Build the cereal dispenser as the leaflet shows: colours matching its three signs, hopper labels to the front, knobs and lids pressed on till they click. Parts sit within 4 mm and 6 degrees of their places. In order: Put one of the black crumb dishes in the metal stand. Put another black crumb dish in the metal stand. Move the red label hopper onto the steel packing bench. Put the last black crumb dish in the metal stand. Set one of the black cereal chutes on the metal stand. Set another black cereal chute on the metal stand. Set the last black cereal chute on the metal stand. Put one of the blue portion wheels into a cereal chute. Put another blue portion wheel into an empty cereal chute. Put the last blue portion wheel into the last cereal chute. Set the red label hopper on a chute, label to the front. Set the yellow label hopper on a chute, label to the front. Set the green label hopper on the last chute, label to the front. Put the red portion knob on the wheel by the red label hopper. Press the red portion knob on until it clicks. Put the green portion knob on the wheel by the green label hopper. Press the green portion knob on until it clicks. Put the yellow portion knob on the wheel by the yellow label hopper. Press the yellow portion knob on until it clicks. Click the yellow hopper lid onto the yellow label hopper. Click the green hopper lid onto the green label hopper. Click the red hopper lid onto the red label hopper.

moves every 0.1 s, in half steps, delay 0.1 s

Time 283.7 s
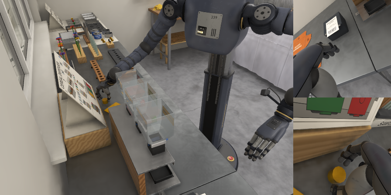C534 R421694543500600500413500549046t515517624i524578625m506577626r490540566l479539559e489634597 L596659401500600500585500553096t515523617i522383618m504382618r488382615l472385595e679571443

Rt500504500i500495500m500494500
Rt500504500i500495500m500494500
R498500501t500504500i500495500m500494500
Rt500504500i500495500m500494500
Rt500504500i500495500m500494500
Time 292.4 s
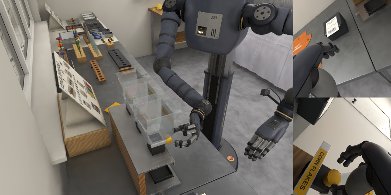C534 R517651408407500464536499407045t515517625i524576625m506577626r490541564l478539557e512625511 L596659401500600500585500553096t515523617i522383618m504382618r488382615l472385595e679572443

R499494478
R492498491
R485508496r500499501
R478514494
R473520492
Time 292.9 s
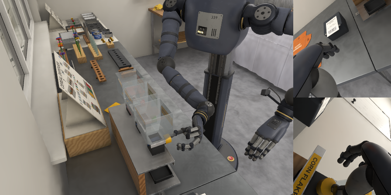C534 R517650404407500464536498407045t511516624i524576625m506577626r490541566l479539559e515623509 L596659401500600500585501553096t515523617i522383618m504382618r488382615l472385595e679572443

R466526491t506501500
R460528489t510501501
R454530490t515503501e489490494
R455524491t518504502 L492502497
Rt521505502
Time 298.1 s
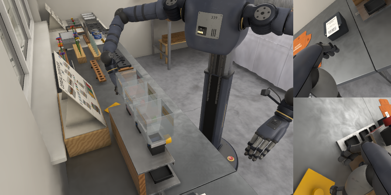C534 R447672519492600497577504436052t515513625i524580625m506581626r490540566l479539559e455585597 L596659401500600500585500553096t515523617i522383618m504382618r488382615l472385595e679572443

R451560517508494483500
R481558506
R496536502
hold
hold
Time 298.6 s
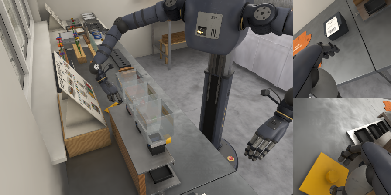C534 R441684521500600500579500439052t515513625i524580625m506581626r490540566l479539559e454593589 L596659401500600500585500553096t515523617i522383618m504382618r488382615l472385595e679572443

hold
R500528500500500500500t500505500i500496500m500495500
R499554498t500506500i500495500
R500554500t500506500i500495500m500494500
R500534500t500505500i500495500m500494500
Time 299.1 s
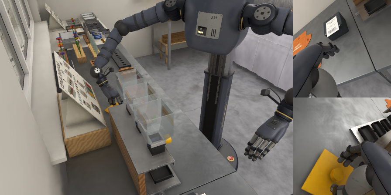C534 R441692521500600500579500439043t515518625i524576625m506576626r490540566l479539559e455598586 L596659401500600500585500553096t515523617i522383618m504382618r488382615l472385595e679572443

R501516502t500505500i500495500m500494500
R500504500t500504500i500495500m500494500
Rt500505500i500495500m500494500
Rt500506500i500495500m500494500
Ri500495500m500494500
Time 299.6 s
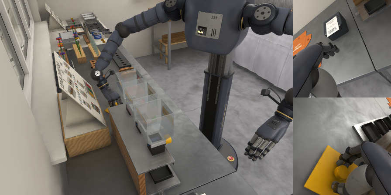C534 R441694521500600500579500438030t515523625i524568625m506567626r490540566l479539559e455599585 L596659401500600500585500553096t515523617i522383618m504382618r488382615l472385595e679572443

Rt500507499i500495500m500499499
Rt500507499i500495500
Rt500506499i500497500
Rt500501500i499499500
Rt501508498i499495498m500496499r500500499
Rt501516495i498491497m499492497r500500497l500500497
Rt502522492i498488496m499490496l501500497
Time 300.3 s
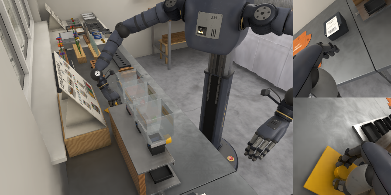C534 R441694521500600500579500438022t515528624i524564625m506566625r490540565l479539559e455599585 L596659401500600500585500553096t515523617i522383618m504382618r488382615l472385595e679572443

Rt502521493r500500497
R500498500m500491497r500500497l501501498
R502476499l501500498e495480509
R508450499r500500497l500500498e493464523
R528422494500504500500r500501497l500500498e494452542
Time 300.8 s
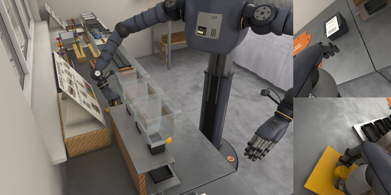C534 R441690521500600500579500439020t515530624i524564625m506565625r490540561l479540555e454596587 L596659401500600500585500553096t515523617i522383618m504382618r488382615l472385595e679571443

R552406488500508500500e497442554
R568400486499512503500r500501497l500501498
R578404483501512502500
R584408478500512500500
R587412475500512500500r500501499l500501499
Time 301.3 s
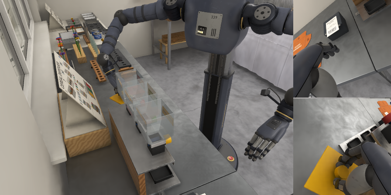C534 R457666518498600500573502432020t515530624i524564625m506565625r490541557l478541552e455582601 L596659401500600500585500553096t515523617i522383618m504382618r488382615l472385595e679571443

R590414472498512501500
R590416467498510501500
R590418461500510500500
R588422453500512500500
R583424444500512500500e479498448
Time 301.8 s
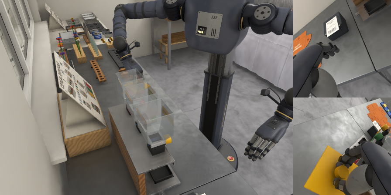C534 R481643509496600500566502425020t515530624i524564625m506565625r490542557l478542551e454578600 L596659401500600500585500553096t515523617i522383618m504382618r488382615l472385595e679571443

R577422436501512502500
R568422427501512502500
R563424418500512500500
R554426413502514499500
R548428409502514499500
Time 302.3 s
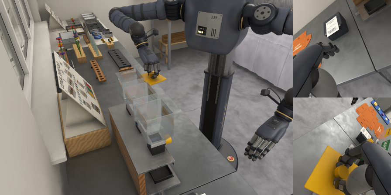C534 R499623490494600501558504418020t515530624i524564625m506565625r490542557l478542551e448578574 L596659401500600500585500553096t515523617i522383618m504382618r488382615l472385595e679571443

R544428405500512500500
R538430403500512500500e512466377
R530434398501510502500e519460385
R516440392499510503500
R503450387499510503500
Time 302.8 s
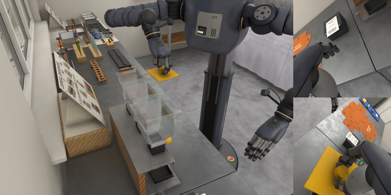C534 R509604463494600503549505413020t515530624i524564625m506565625r490542557l478542551e452569541 L596659401500600500585500553096t515523617i522383618m504382618r488382615l472385595e679571443

R491462384498508501500
R480470380498506501500
R473476379498506501500
R470482380498506501500e556480419
R468490381499506503500e564482422
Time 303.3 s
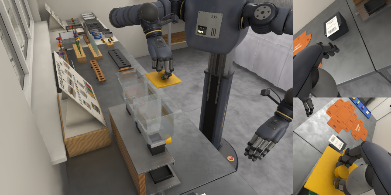C534 R506595431494600503542506410020t515530624i524564625m506565625r490542557l478542551e465564518 L596659401500600500585500553096t515523617i522383618m504382618r488382615l472385595e679571443

R468500385497506503500e569486424
R470514395496506502500
R474532426
R482542458499502503500
R488530483
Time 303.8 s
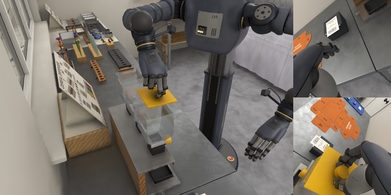C534 R499599406493600504538506408020t515530624i524564625m506565625r490542557l478542551e481564502 L596659401500600500585500553096t515523617i522383618m504382618r488382615l472385595e679571443

hold
hold
hold
hold
R498504501499502498500
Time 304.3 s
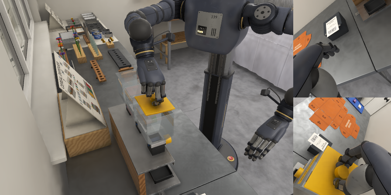C534 R498601405492600503538506408020t515530624i524564625m506565625r490542557l478542551e481565502 L596659401500600500585500553096t515523617i522383618m504382618r488382615l472385595e679571443

R496508502
R495510504499500498500
R497510503
R498510501
R502508499
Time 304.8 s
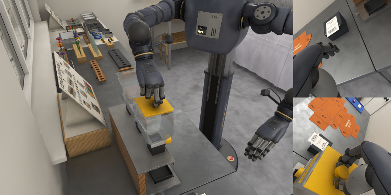C534 R497604405493600503537505407020t515530624i524564625m506565625r490542557l478542551e480567503 L596659401500600500585500553096t515523617i522383618m504382618r488382615l472385595e679571443

R505504498
R506502499498500496500
R501504502497500493500
R495508502496500491500
R493510503496500491500
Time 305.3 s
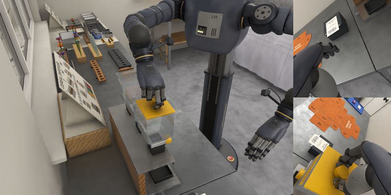C534 R498605405496600501537503407020t515530624i524564625m506565625r490542557l478542551e479569503 L596659401500600500585500553096t515523617i522383618m504382618r488382615l472385595e679571443

R495508502496500491500
R496504502
hold
hold
R500502500
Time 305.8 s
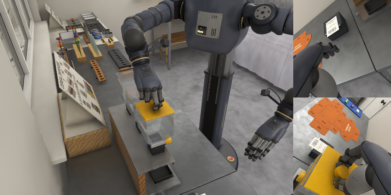C534 R497607405501600499538499407020t515530624i524564625m506565625r490542557l478542551e478571505 L596659401500600500585500553096t515523617i522383618m504382618r488382615l472385595e679571443

R500508500t503528489i498484495m500486494r500501499
R500512500t503532487i497482494m500484493
R498520501
R498526501i497481493
R497532499m499483492
R497532499t505533485i497482493m499484493
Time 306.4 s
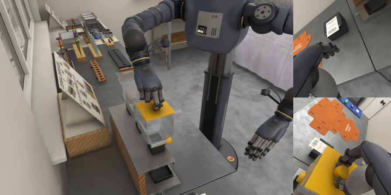C534 R498607405501600499537498407019t514530624i524564625m507565625r490543556l478542551e478572504 L596659401500600500585501553096t515523617i522383618m504382618r488382615l472385595e679571443

hold
R497522499
R497514499
R497506497
R497500499
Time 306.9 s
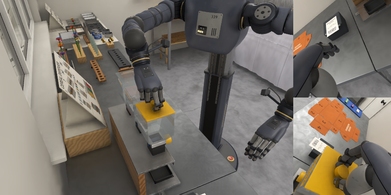C534 R498607405501600499538499407019t514531624i524564625m507565625r490543556l478542551e478571504 L596659401500600500585500553096t515523617i522383618m504382618r488382615l472385595e679571443

hold
hold
hold
R498498501t503525491i497486496m499488495
Rt501509498i499495499m499496499
Rt500499500i500501500m500501500
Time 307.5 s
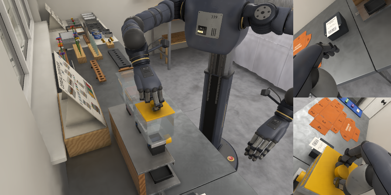C534 R497607405501600499538499407020t514530624i524564625m507565625r490543556l478542551e478571504 L596659401500600500585500553096t515523617i522383618m504382618r488382615l472385595e679571443

R500498500t500498500i500502500m501502500
Rt500497500i500503500m501503500
Rt500496500i500504500m500504500
Rt500488500i500512500m500512500r500498504l501498502
R500494500t500486500i499514500m499512500r500499504l501497503
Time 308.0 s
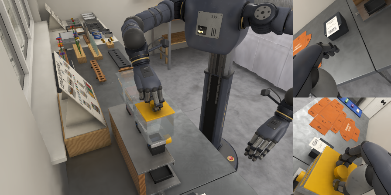C534 R497607405501600499538499407032t514524624i525571626m507572625r490542557l478541552e478571504 L596659401500600500585500553096t515523617i522383618m504382618r488382615l472385595e679571443

R499470503t500489500i499510500r500498507l500498505
R497442508500502500500l500499504
R482434528500510500500r500500504e472464525
R465442555500518500500t501500500r500500502l501500502e444470553
R445464583499522498500r500500502e422482577
